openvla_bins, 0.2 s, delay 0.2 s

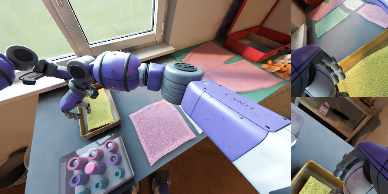R -274 73 429, 0 57 82, -89 38 -25, 24, tips 15 27 125, 24 66 125, 6 67 126, -10 40 66. L -322 -45 509, 0 58 82, -89 37 -26, 24, tips 15 -27 125, 23 -66 125, 6 -67 126, -10 -40 66. Base. Head 0 55. Camera 494, 0 -57 -82

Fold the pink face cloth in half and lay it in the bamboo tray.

137 125 130 128 128 128 113 128 120 128 128 136 128 128 137 128 128 128 128 136 126 129 128 128 128 113 128 137 128 128 119 128 128 119 128 128 128 128 128 128 128 128 128
